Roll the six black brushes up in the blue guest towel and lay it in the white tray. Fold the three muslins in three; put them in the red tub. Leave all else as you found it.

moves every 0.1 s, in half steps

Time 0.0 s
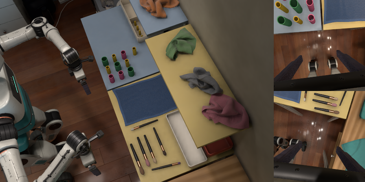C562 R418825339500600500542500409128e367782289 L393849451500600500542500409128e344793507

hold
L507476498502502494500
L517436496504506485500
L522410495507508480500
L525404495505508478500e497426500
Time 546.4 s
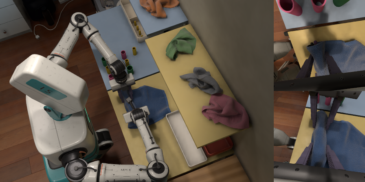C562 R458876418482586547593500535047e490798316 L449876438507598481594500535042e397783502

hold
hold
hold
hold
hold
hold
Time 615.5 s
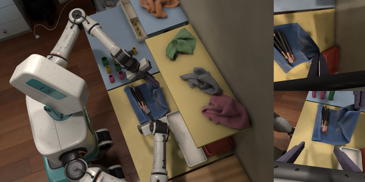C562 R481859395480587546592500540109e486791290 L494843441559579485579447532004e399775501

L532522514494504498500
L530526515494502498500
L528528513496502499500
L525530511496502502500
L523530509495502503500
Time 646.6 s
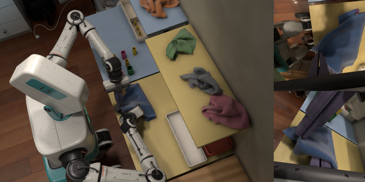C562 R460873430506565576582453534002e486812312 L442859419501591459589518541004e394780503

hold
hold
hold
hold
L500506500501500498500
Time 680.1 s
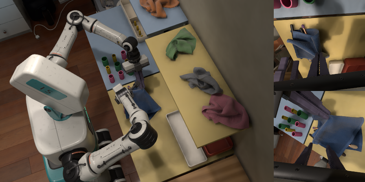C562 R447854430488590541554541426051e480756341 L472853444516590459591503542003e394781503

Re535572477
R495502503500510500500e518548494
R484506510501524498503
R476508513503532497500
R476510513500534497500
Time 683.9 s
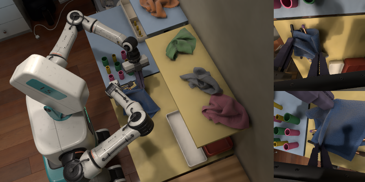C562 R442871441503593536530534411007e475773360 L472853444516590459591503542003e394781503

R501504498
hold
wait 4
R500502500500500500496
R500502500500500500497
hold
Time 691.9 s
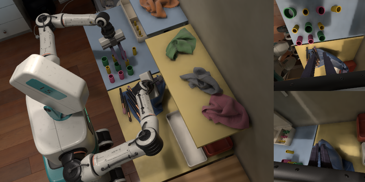C562 R497842449533572561536550421007e484766339 L447838477527589464590489541026e354785505

R535530514e500518516
R535532514
R535534514
R535534514
R531532513
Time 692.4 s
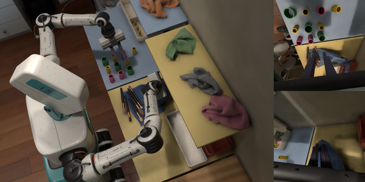C562 R507851453533572561536550421007e484772343 L447838477527589464590489541026e354785505

R528532513500498500500
R528532511499498502500
R528534511499498504500
R524534512498496506500
R523532509498496506500
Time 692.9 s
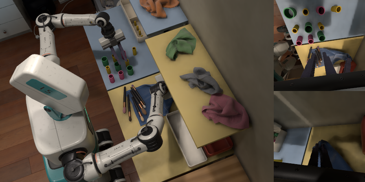C562 R514860456529574560536550421007e484781347 L447838477527589464590489541026e354785505

R522530508498496506500e496532517
R519530508499496504500
R519530508499498504500
R519528508497498503500
R516524509499498502500
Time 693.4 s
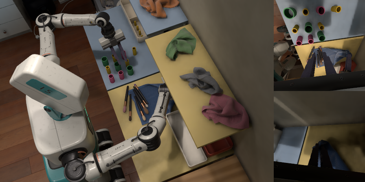C562 R519869459524577560536550421007e482791351 L447838477527589464590489541026e354785505

R513522506499498502500
R513520506499498502500
R510518506499498502500
R506512502499500502500
hold
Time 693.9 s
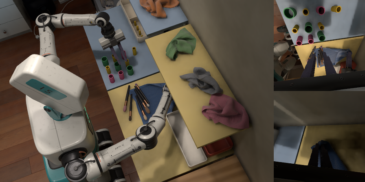C562 R522873460521578559536550421007e480798354 L447838477527589464590489541026e354785505

hold
hold
hold
hold
R501504498500500500517
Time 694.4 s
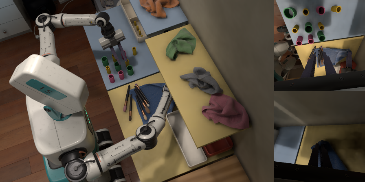C562 R522873460521578559536550421007e480798354 L447838477527589464590489541026e354785505

hold
hold
hold
hold
hold
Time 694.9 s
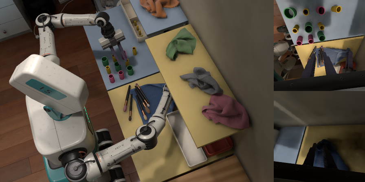C562 R522872461521577560536551422023e480798354 L447838477527589464590489541026e354785505

hold
hold
R501506496497500500504
R502496488498502499500
R503484481500502497506
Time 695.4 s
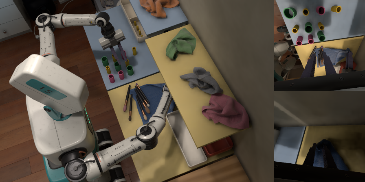C562 R522872460521577560536550422024e481797353 L447838477527589464590489541026e354785505

R503474479501502496500
R497470479e515456479
R488468480498502499500e512450476
R480468475497502497503
R469468471494500498500
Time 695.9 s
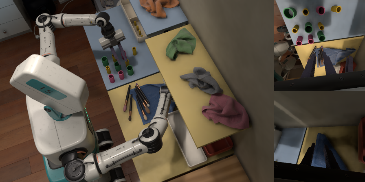C562 R520864454525577559536549421032e485785346 L447838477527589464590489541026e354785505

R461468469494500498500
R453472468491500498500
R449472470491500498500
R448476472491498498500e495452490
R448478474491498498503e491452495
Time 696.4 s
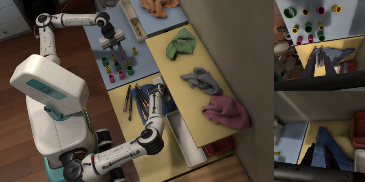C562 R509856446527580554538543418032e485771341 L447838477527589464590489541026e354785505

R447480476489498501500
R446482477487498502500
R448484477487498502500
R450486479486496504500
R453488478485496505500
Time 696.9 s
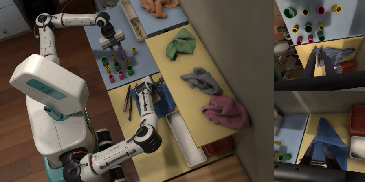C562 R495851440526585546539535415035e482762341 L447838477527589464590489541026e354785505

R454490480486496507500e490478505
R457492482488496505500
R462494483488496505500
R466496484490498505500
R473496488493498505500
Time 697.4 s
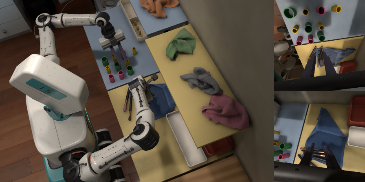C562 R484849434520591536540526412035e480757342 L447838477527589464590489541026e354785505

R484498494495498503500
hold
hold
R500502500
R497504497500496500500
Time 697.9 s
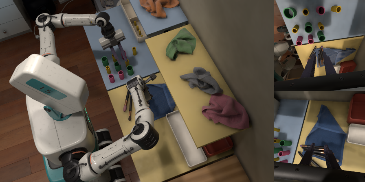C562 R481848433518592534541524412035e480757342 L447838477527589464590489541026e354785505

R492506494498488499500
R488506490497484497500
R485508490497482497500
R485510490497480497500
R485510487495478496500e500498494 L501502498
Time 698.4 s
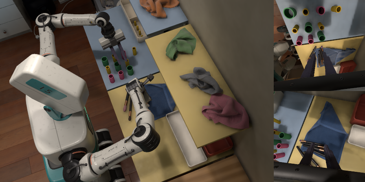C562 R477851431515593534554521418035e481758340 L447838477527589464590489541026e354785505

R482510484495476496500 L505506497503500503500
R480510486495476496500 L508512494506500505497
R479514485495474496500 L511520491508500506500
R480514483495472496500 L511524491508498506500
R479514482495470496500 L512526489509498508497e534488503
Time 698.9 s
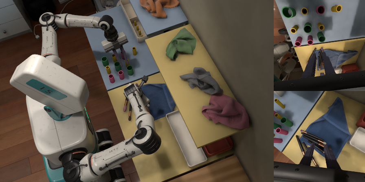C562 R472853427511594533571516431035e482759338 L449842475524592468591491541023e359784506

R479514482494470495500 L513528488511500509493e541486504
R477514481494470495500 L517528486512500510500e547486503
R476514482495470496500 L514532486512498510496
R476514482495470496500 L516530487512498510500
R477514481494472495500 L517530486511500509497
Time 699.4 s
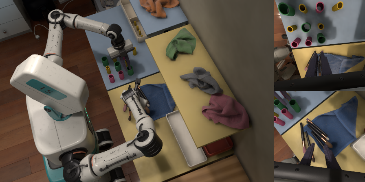C562 R466857422506595532590509456035e483761336 L453850471514597480591495542012e372781507

R477514481494472495500e500498500 L516530487511500509500
R479514482495472496497 L513530488511498509500
R480512483495472496500 L513526488512498508500
R482512484495474496500 L512522489510500506500
R482510484495476496500 L511520491508500506500
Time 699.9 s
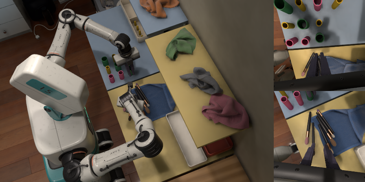C562 R460861417502596528598503481032e484761336 L457858468506599490591499542009e385780505

R483510486494478498500 L508516494506500505503
R485510487496480499500 L505508497503500503503
R485508490497482497500 L501502498500500500503
R487508491497484497500 L498500499500500500503
R489506491497486497500e498498506 L500500500500500500503
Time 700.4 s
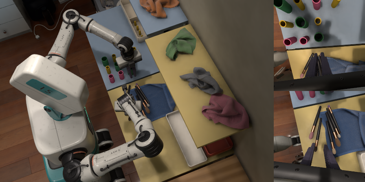C562 R456863413500597525600500499032e484763337 L458860467504600492591500542012e389780505

R494504495e497494503 L500500500500500500495
R498502499500498500500
hold
hold
hold
hold
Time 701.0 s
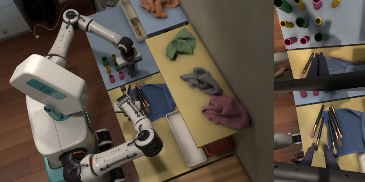C562 R455864413499597524600500503032e483762337 L458860467504600492591500542003e389780505

L502510501
L503520503
L504528501
L506532502
L504536501
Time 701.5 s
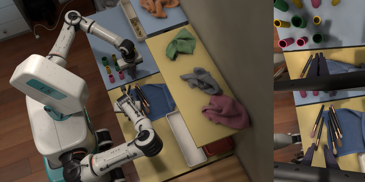C562 R455864413499597524600500503032e484762337 L459867467503600492591500542003e391782504

L502538501
L502536501
R500500500500500500497 L501534498
R497504503500502500500 L501528498
R496508507500504500500 L501522498
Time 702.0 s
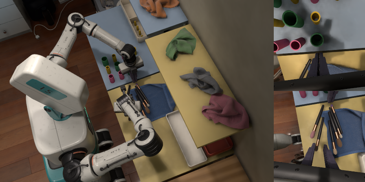C562 R455865413500597524600500502029e483762337 L460876467504600492591500542003e393785504

R494512510500506500497 L502512494
R492514512500508500500 L503504490
R495516512500508500497 L506500487
R498518509 L507500485e515494495
R498520506500502500500 L509500484
